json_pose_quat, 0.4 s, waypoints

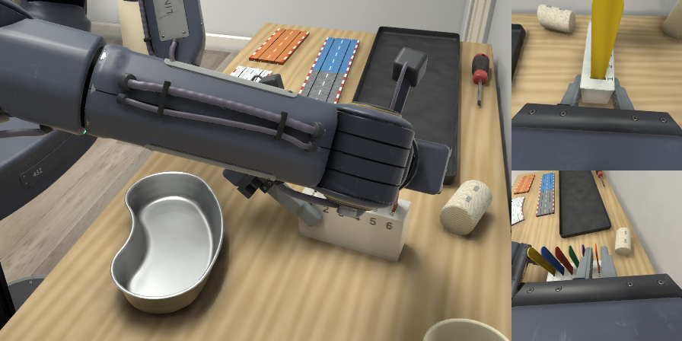R 681 -80 140, 13 86 -50, 99 -15 0, 12. L 585 -57 41, 82 -12 -56, -14 -99 0, 44. Camera 687 -674 494, -24 80 -54, 96 29 0
{"right": {"position": [0.681, -0.080, 0.140], "rotation": [0.327, -0.656, -0.565, -0.379], "gripper": 0.012}, "left": {"position": [0.585, -0.057, 0.041], "rotation": [0.032, 0.881, -0.064, 0.467], "gripper": 0.044}}

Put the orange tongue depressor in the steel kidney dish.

{"right": {"position": [0.681, -0.080, 0.145], "rotation": [0.327, -0.655, -0.567, -0.378], "gripper": 0.000}, "left": {"rotation": [0.031, 0.881, -0.061, 0.468], "gripper": 0.034}}
